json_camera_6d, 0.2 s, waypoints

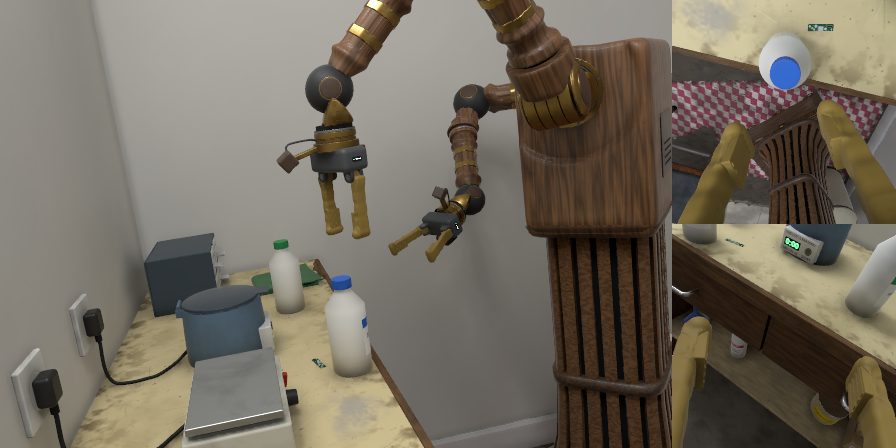R 166 59 1265, -70 55 -46, -59 -8 80, 100. L 17 3 907, 13 97 19, -62 -7 78, 50. Camera 417, -13 -97 -19
{"right": {"position": [0.166, 0.059, 1.265], "rotation": [-0.403, -0.830, -0.385, -0.592, -0.084, 0.801], "gripper": 0.100}, "left": {"position": [0.017, 0.003, 0.907], "rotation": [-0.774, 0.220, -0.593, -0.619, -0.072, 0.782], "gripper": 0.050}}

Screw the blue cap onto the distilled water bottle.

{"right": {"position": [0.166, 0.059, 1.265], "rotation": [-0.404, -0.830, -0.386, -0.592, -0.084, 0.801], "gripper": 0.100}, "left": {"position": [0.022, -0.009, 0.907], "rotation": [-0.774, 0.224, -0.593, -0.620, -0.074, 0.781], "gripper": 0.050}}
